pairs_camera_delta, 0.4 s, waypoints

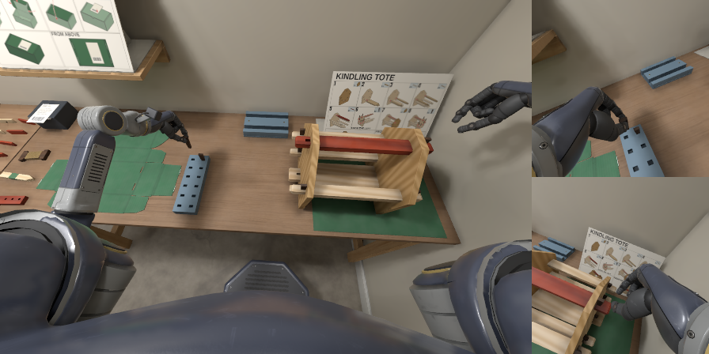R 466 -129 460, -34 45 83, 7 -87 50, 7, tips 15 31 125, 15 62 125, 6 44 74, -10 40 66, -21 39 59. L -276 -134 656, 35 45 82, -5 88 -47, 0, tips 15 -37 124, 16 -55 126, 6 -45 63, -10 -43 56, -22 -42 51. Base. Head 4 60. Camera 1534, 0 -50 -87

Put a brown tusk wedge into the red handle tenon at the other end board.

R: position x=+0 y=+0 z=+0 grip=-1 thumb thumb_x=+0 thumb_y=+0 thumb_z=+0 index index_x=+0 index_y=+1 index_z=+0 middle middle_x=+0 middle_y=+0 middle_z=+0 ring ring_x=+0 ring_y=+0 ring_z=+0 little little_x=+1 little_y=+0 little_z=-1 | L: position x=+130 y=-4 z=-69 rotation rx=+4.6 ry=+2.2 rz=-2.0 thumb thumb_x=+2 thumb_y=-12 thumb_z=-4 index index_x=+2 index_y=+12 index_z=-4 middle middle_x=+0 middle_y=+0 middle_z=+0 ring ring_x=+0 ring_y=+1 ring_z=+0 little little_x=+1 little_y=+1 little_z=+1 | base forward=+0 left=+0 turn_left=+0.0 | head pan=-0.2 tilt=-0.1
